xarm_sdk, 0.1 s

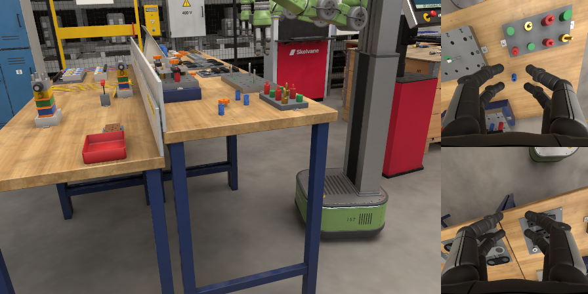R 506 -406 1073, 0 0 -100, 0 100 0, 36, tips 18 -26 146, 18 26 147, -18 26 147, -18 -26 147. L 505 402 1072, 0 0 -100, -1 100 0, 36, tips 18 26 146, 18 -26 146, -18 -26 146, -18 26 146. Base. Camera 666 1796 1225, 1 -93 -37, -100 0 -4
right.set_servo_cartesian([506.1, -406.4, 1072.7, 180.0, 0.1, 180.0])
right.set_gripper_position(240)
right.move_thumb(18.4, -26.0, 146.5)
right.move_index(18.4, 25.6, 146.7)
right.move_middle(-18.4, 25.6, 146.7)
right.move_ring(-18.4, -25.6, 146.7)
left.set_servo_cartesian([505.4, 402.4, 1072.2, -179.8, 0.1, -179.7])
left.set_gripper_position(243)
left.move_thumb(18.4, 26.1, 146.5)
left.move_index(18.4, -26.0, 146.5)
left.move_middle(-18.4, -26.0, 146.5)
left.move_ring(-18.4, 25.9, 146.5)
base.move(0.0, 0.0, 0.0)

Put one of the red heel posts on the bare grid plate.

right.set_servo_cartesian([510.4, -406.0, 1070.6, 180.0, 0.0, 180.0])
right.set_gripper_position(239)
right.move_thumb(18.4, -25.9, 147.0)
right.move_index(18.4, 25.9, 146.7)
right.move_middle(-18.4, 25.9, 146.7)
right.move_ring(-18.4, -25.9, 146.8)
left.set_servo_cartesian([509.8, 402.3, 1070.2, -179.9, 0.0, -179.7])
left.set_gripper_position(245)
left.move_thumb(18.4, 25.9, 147.0)
left.move_index(18.4, -26.3, 146.5)
left.move_middle(-18.4, -26.3, 146.5)
left.move_ring(-18.4, 26.3, 146.5)
